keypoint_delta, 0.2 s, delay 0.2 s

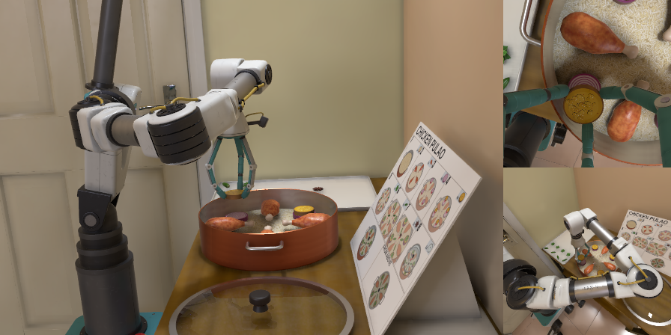R -66 443 1456, 0 100 0, -23 0 -97, 46, tips 0 -32 199, 21 12 199, -28 17 199. Base. Camera 549, -2 25 97, 100 7 0

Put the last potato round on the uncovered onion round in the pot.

R500513501497500486504501514t500505498i493496498m506496498 B500500500
